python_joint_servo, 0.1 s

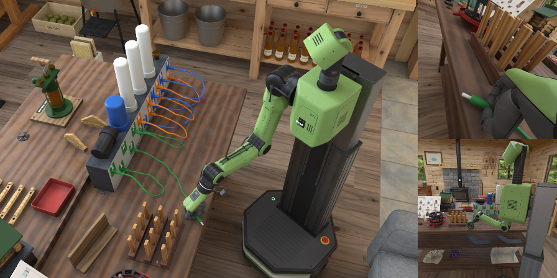R joints 7 3 100 -68 15, 533 -172 796, 4 11 -99, 98 -22 2, 0, tips 18 37 105, 19 54 107, 6 43 70, -10 40 62. Torso joints 726. Base. Camera 1105 500 2345, -45 -46 -76, -72 69 0
arm.servo_j([0.114, 0.049, 1.738, -1.180, 0.270])
arm.gripper.move(0.000)
arm.move_thumb(0.018, 0.037, 0.105)
arm.move_index(0.019, 0.054, 0.107)
arm.move_middle(0.006, 0.043, 0.070)
arm.move_ring(-0.010, 0.040, 0.062)
torso.move(0.726)
base.move(0.000, 0.000, 0.000)

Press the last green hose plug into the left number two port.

arm.servo_j([-0.005, 0.090, 1.862, -0.983, 0.350])
arm.move_thumb(0.018, 0.042, 0.103)
arm.move_index(0.020, 0.049, 0.104)
arm.move_middle(0.006, 0.043, 0.067)
arm.move_ring(-0.010, 0.040, 0.059)
